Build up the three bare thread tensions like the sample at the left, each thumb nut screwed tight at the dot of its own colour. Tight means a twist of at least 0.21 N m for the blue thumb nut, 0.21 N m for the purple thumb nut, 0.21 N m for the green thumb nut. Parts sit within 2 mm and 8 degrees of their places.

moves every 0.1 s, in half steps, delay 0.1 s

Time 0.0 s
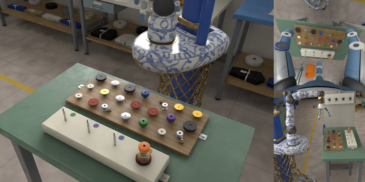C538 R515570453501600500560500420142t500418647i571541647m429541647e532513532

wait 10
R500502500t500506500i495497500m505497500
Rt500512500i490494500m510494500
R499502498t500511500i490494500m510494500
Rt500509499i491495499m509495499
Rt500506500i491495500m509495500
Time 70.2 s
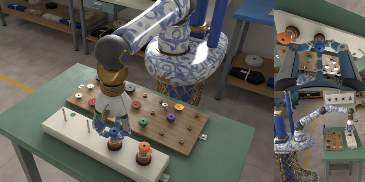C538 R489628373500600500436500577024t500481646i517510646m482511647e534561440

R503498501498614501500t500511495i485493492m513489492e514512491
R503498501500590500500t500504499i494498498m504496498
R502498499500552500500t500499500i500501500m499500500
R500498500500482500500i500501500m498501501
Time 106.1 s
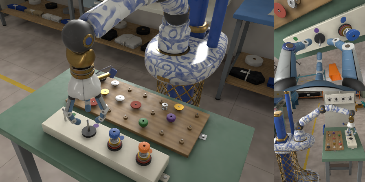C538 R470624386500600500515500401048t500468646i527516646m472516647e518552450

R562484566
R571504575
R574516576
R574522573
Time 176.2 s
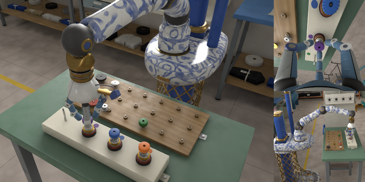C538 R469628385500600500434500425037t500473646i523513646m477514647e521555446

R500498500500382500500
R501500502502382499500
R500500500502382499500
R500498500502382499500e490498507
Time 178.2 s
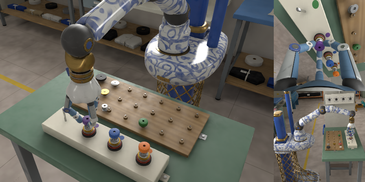C538 R469628385500600500600500496024t500480646i518510646m483510646e512552452

R500498500498618501500
R500498500500618500500
R503498501500618500500e518508487
R502498499498620501500
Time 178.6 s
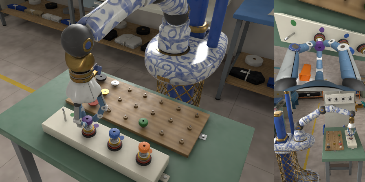C538 R469628385500600500559500419024t500481646i518510646m483510646e515553450

R502496499498618501500
R502496499498618501500
R502498499498618501500
R502496499498618501500
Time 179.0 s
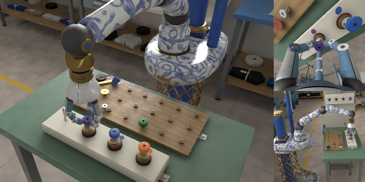C538 R469628385500600500474500404024t500480646i518510646m483510646e519554448

R502496499498618501500e516510488
R502496499498618501500
R502496499498618501500
R500496500498618501500
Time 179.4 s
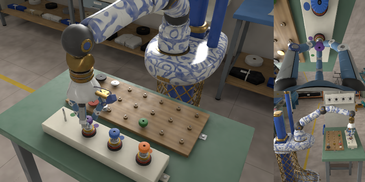C538 R469628385500600500408500460024t500480646i518510646m483510647e522556446

R500496500498620501500
R502496499500620500500
R502496499500618500500e514518487
R502496499499618503500
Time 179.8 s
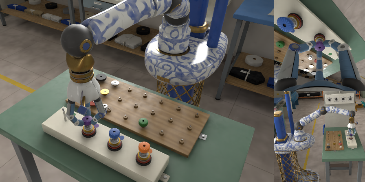C538 R469628385501600500412500548024t500481646i518510646m483510647e524558444

R502496499499618503500
R500496500498618501500
R500496500498618501500
R501496502498614501500t500510496i485493493m515491492
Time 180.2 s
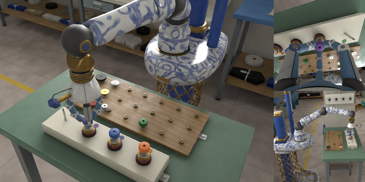C538 R469628385500600500482500598024t500481646i518510646m483510647e526561442

R501496502500588500500t500503499i495497498m505497498
R503496501500550500500t500499500i500501500m499500500
R500496500500480500500i500501500m499501500
R501498502502416499500t500499500i500501500m498501500e497496504
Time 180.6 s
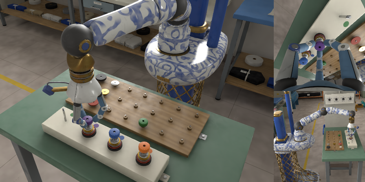C538 R469628385500600500532500595028t500479646i520511647m482511647e527562441

R498500501502388499500t500498499i501501499m498501499
R500500500500382500500t500497499i503501499m497502500
R500498500500380500500
R501498502502380499500m497502500
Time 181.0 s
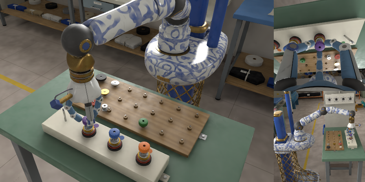C538 R469628385500600500451500587033t500476646i522512646m480512646e526560442

R498500501502382499500t500499501m498501500e492494506
R498500501502382499500t500499501
R502500499502382499500t500499501
R500500500502382499500t500499500
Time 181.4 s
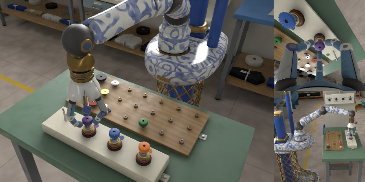C538 R469628385500600500401500516036t500475646i523513646m478514647e524558444

R498500501501382497500t500499500
R500500500501382497500
R500500500500382500500e493492508
R500500500500382500500
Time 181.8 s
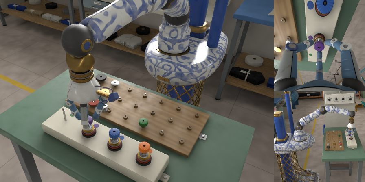C538 R469628385500600500426500433037t500474646i523513646m478514647e521556446

R501500502502382499500
R498500501502382499500
R500500500502382499500
R500500500502382499500
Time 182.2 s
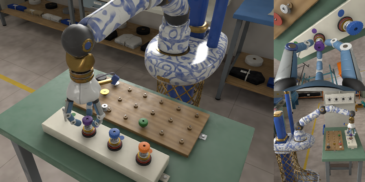C538 R469628385500600500506500400037t500474646i523513646m478514647e518554448

R500500500502382499500e490496507
R500500500502382499500
R500500500502382499500
R498498501502382499500
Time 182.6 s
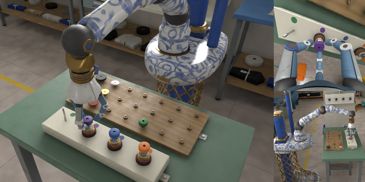C538 R469628385500600500582500443037t500474646i523513646m478514647e515553450

R500498500500382500500
R500500500499386498500t500502500i498500500m502498500
R501500502500412500500t500505500i496498500m504497500
R500500500500442500500m504497500
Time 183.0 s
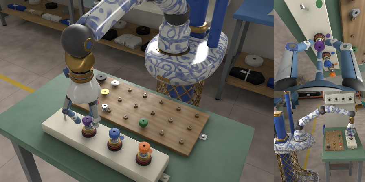C538 R469628385500600500597500524035t500475646i522513646m478513647e511552452

R500498500500470500500t500505500i497498500m504497500
Rt500505500i496498500m504497500
Rt500502500i501500500m501500500
Rt500505498i494496497m508496496
R501500502500508500500t500511494i485491492m516491491
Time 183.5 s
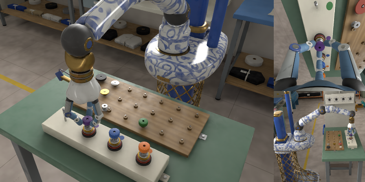C538 R469628385500600500590500543027t500480647i520511647m481511647e510552453

R501500502500546500500t500519490i476486485m525485484e514502491
R501498502500588500500t500524486i471484480m530482478
R500498500500608500500
R500498500500610500500m529483479
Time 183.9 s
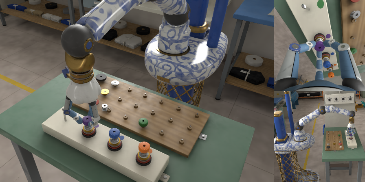C538 R469628385500600500600500510023t500481646i518510645m483509646e513552452

R503498501498610501500
R503498501498610501500
R502498499500610500500
R502496499500610500500
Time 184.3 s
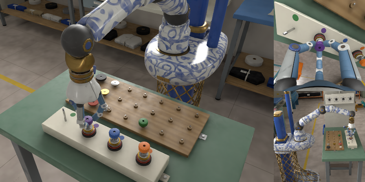C538 R469628385500600500574500433023t500481646i518510645m483509646e515552450

R502496499498610501500e519506489
R502496499498610501500
R502496499498610501500
R502496499498610501500
